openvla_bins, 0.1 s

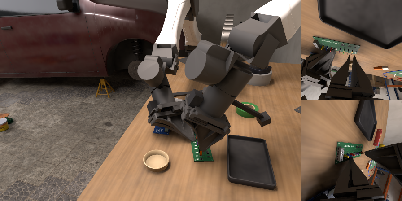R 108 96 562, 27 88 -38, 29 -45 -84, 0. L 124 105 498, -42 78 47, -4 50 -87, 10. Camera 1219, -5 -87 -50

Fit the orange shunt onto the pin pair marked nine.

128 128 128 128 128 128 0 128 130 129 128 128 127 33
